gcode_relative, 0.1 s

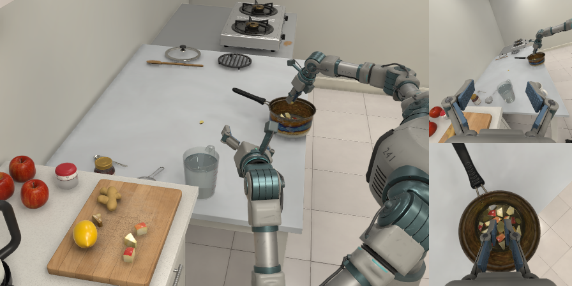R 519 -698 894, 39 -23 -89, -48 -88 1, 15. L 444 93 1177, 50 -86 -7, -80 -44 -41, 96. Base. Camera 114 1086 1828, 32 -78 -54, -92 -40 3

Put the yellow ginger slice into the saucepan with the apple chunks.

T1 G91 G1 X1.3 Y0.4 Z-16.4 A0.0 B0.0 C0.0 S12.5
